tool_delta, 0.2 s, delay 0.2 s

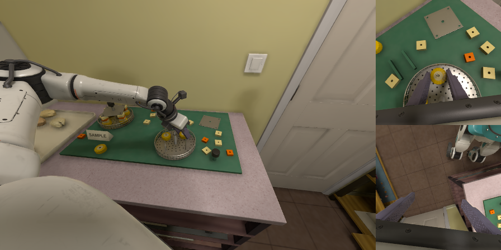R 428 169 39, 0 100 0, -85 0 52, 128. L -21 410 442, 28 89 35, 78 0 -62, 43. Base. Head 32 39. Camera 432, 0 63 78, 100 0 0

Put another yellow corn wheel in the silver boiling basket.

R498501500500500500500 L498500502500498500494 B500500500
